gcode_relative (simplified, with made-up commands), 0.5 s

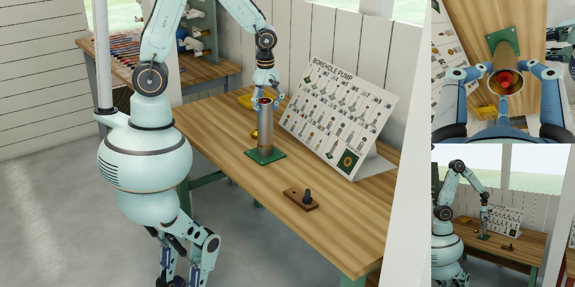R 277 -255 208, 0 0 -100, -48 88 0, 53, tips 0 -31 146, 32 19 147, -30 18 147. Base. Camera -880 -1169 880, 61 62 -49, 69 -72 -6

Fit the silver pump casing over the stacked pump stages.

G91 G1 X0.4 Y0.3 Z-3.4 A-0.1 B-0.1 C-2.0 S37.8
M100 (index) 0.1 1.0 -0.4
